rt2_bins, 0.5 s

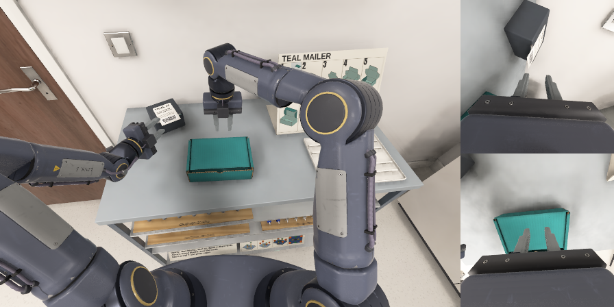R 538 23 1008, 0 0 -100, 5 -100 0, 30. L 567 251 981, 92 -32 -22, 29 18 94, 34. Base. Head 0 52. Camera 48 1 1492, 61 0 -79, 0 -100 0

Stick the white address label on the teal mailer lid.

0 128 128 128 128 128 128 185 147 125 107 128 128 130 177 128 128 128 128 128
